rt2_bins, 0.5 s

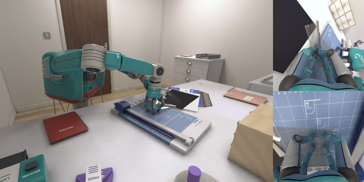R 596 -205 31, 0 0 -100, -99 -17 0, 35, tips 0 -24 123, 23 0 123, 0 25 123, -22 0 122. L 611 -64 66, 70 -51 -50, 50 -15 86, 0, tips 0 4 123, 8 0 123, 0 -9 126, -6 0 124. Camera 656 -879 376, -21 92 -34, 97 23 1

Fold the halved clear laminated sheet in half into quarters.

0 128 129 128 128 128 128 186 128 128 128 129 128 128 128 127 128 126 128 128 123 122 134 177 94 84 255 128 128 128 128 128 128 128 128 128 128 128 128
